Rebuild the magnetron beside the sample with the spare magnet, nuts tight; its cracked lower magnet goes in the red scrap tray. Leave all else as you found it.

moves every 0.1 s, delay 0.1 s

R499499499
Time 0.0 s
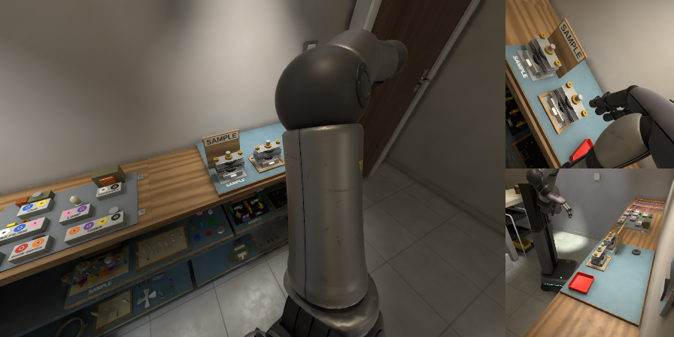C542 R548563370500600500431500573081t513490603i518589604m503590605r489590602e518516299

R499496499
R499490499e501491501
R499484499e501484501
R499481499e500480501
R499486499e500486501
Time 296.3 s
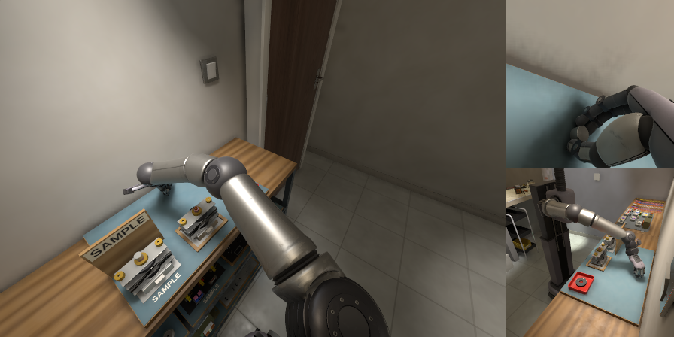C542 R416635372500600500472500596016t513526604i520553605m505554605r492534556e488565319

R500498498t500506498i499498499m500497499r500500498
R503492495t501511497i499496499m500496498
R508483491t501510497r500500498
R519472483m500495498r500500498
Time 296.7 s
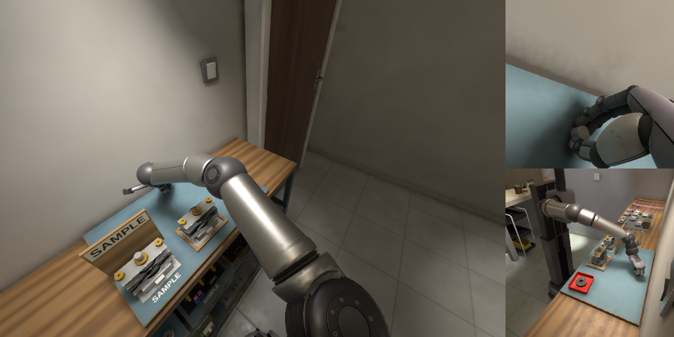C542 R416635371500600500472500596011t513528604i520552605m505552605r492534554e488565319

R529464474i499495499r500500498
R537459467i499495498r500500498
R540458462r500500498
R542459460
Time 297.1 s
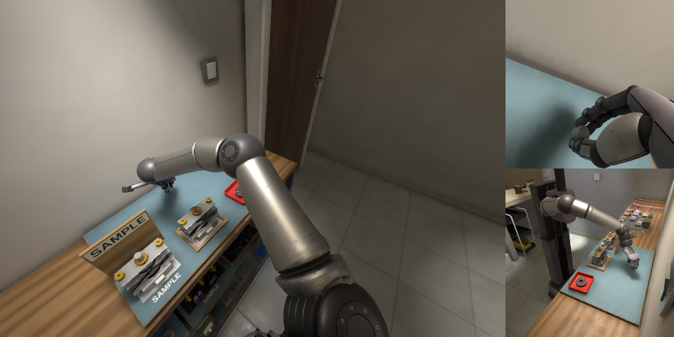C542 R426622363500600500472500596010t513529604i520551605m506552605r492534551e503546321

R543461460r500500498
R545463459
R546466458
R547473457t500509497i500496499r500501498
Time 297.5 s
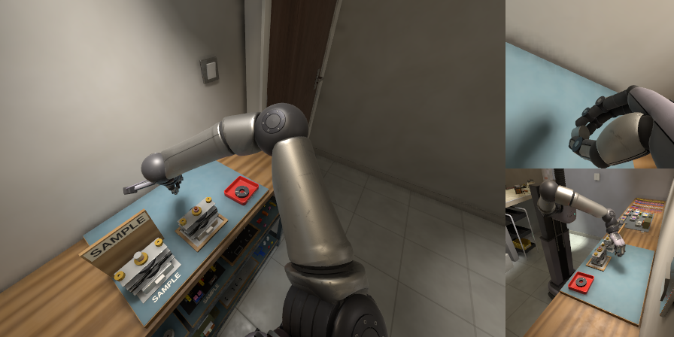C542 R439610351499600500472500596010t513529604i519551605m506552605r492534549e516536320

R545482458
R537497465
R526509475
R513512486r500501499
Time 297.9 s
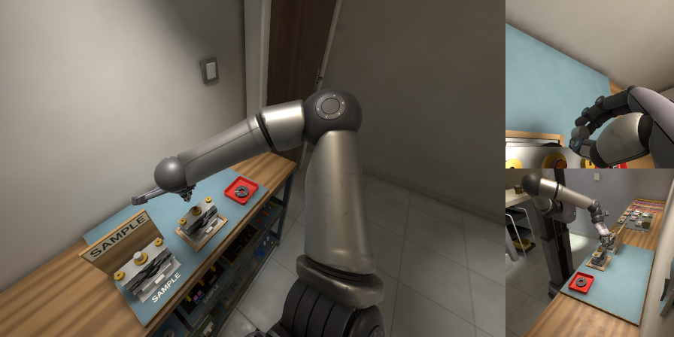C542 R454604337499600500472499596010t513529604i520551605m506552605r492535548e532531316

R505508494
hold
R500500499
hold
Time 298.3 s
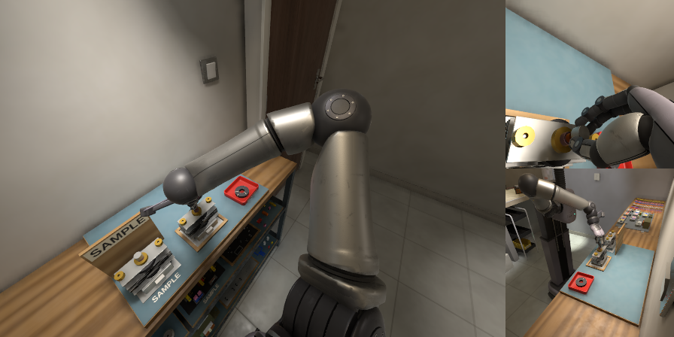C542 R458607334500600500472500596010t513529604i520551605m506552605r492536547e534531316

hold
R499502499
R500504499
R500505499
R500505499
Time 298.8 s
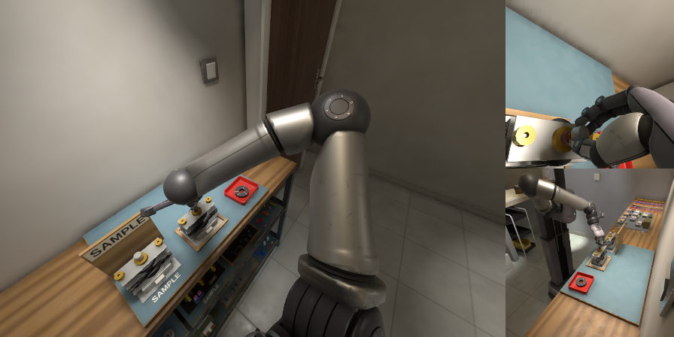C542 R458608334500600500472500596010t513529604i520551605m506552605r492536547e533531317

R500504499
R500504499
hold
hold
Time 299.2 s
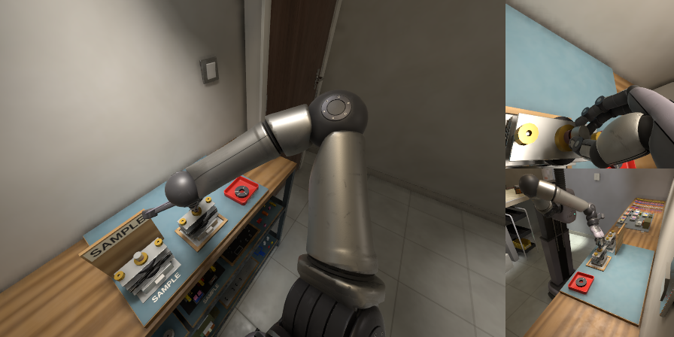C542 R458609334500600500472500596010t513529604i520551605m506552605r492536547e533532317

hold
hold
R499500499
R499501499t500506498i499497499
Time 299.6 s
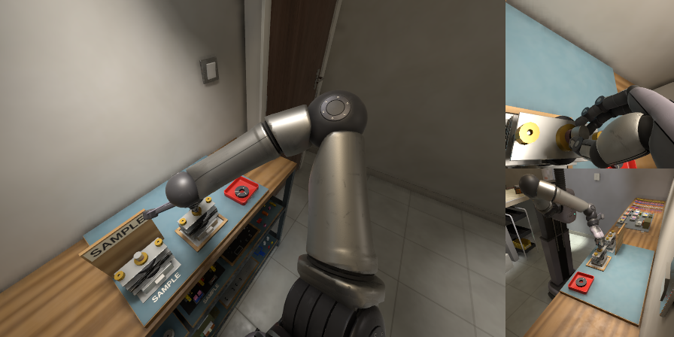C542 R458610334500600500472500596010t513529604i520551605m506552605r492536547e533532317

Rt500502500i500499500m500499500
R500499499t500499500i500501500m500501500
Rt500498500i500502500m500502500
Rt500497500i500504500m500504500
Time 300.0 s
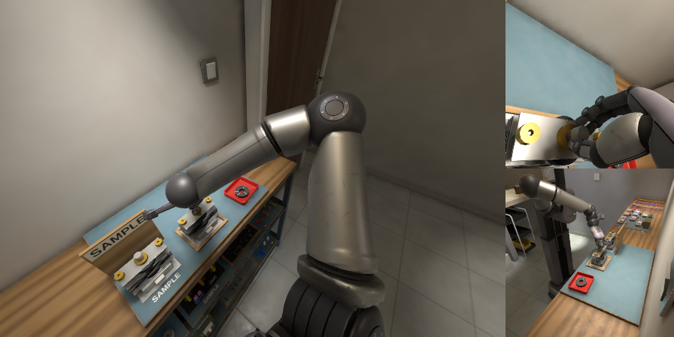C542 R458610334500600500472500596013t513527604i520552605m506553605r492536547e533532317

Rm500503500
Rm500502500
Rt500498500i500502500r500499504
R499499499t500498500r500499505
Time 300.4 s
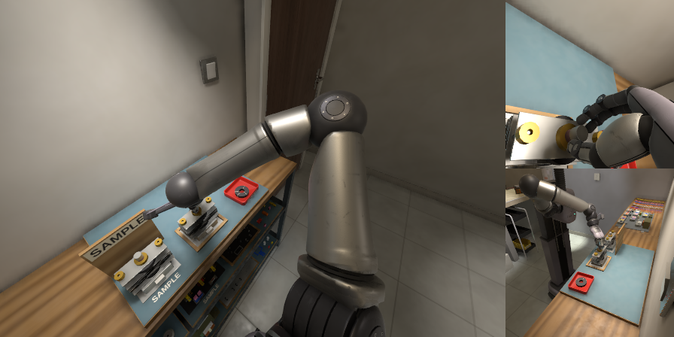C542 R458610334500600500472500596018t513525604i520555605m506556605r492536547e533532317

R499496500t500498500r500500506
R499492500t500498500r500499505
R499489500r500499504
R499489499
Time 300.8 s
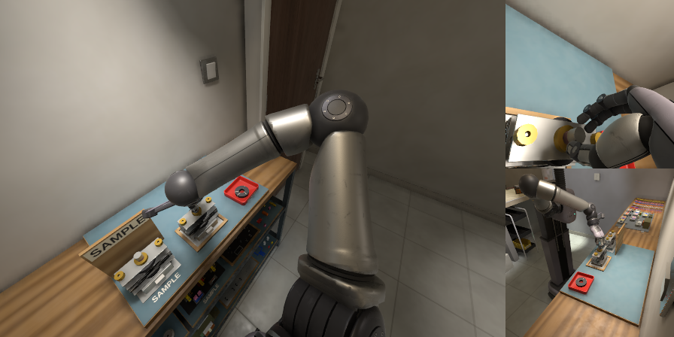C542 R458608334500600500472500596021t513523604i520556605m506556605r492535553e533531317

R499491499
R499493499t500503500i500497500m500496500
Rt500504500i500496500
R500497499m500495500
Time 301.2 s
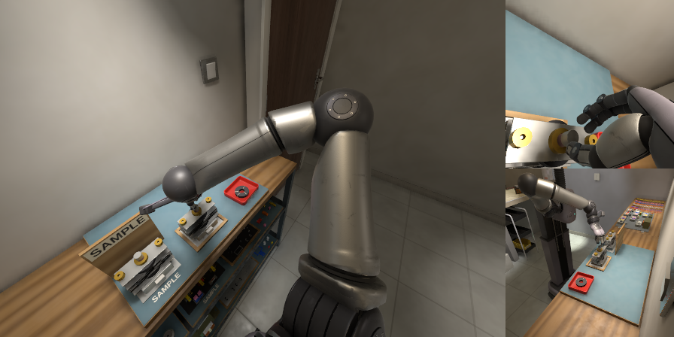C542 R458605334500600500472500596017t513524604i520554605m506554605r492534555e534530316

Rt500503500i500496500m500495500
R500500499t500503500i500496500m500495500
R499502499i500496500
R499503499t500503500i500496500
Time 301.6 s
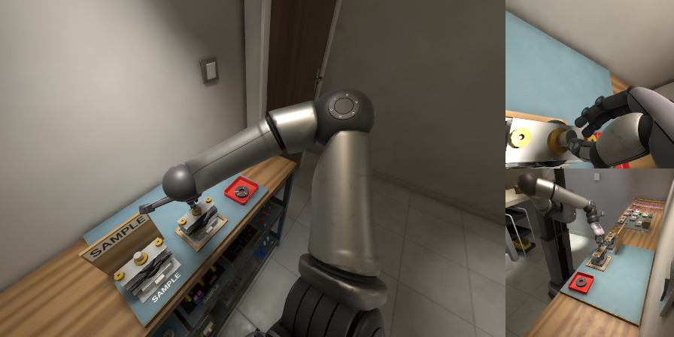C542 R458605334500600500472500596009t513528604i520550605m506548605r492534555e534530316

R499504499t500503500
R500504499t500500501i499500500
R500505499t500503499i499498499m500497499
R500505499t500502500i499500500m500499500
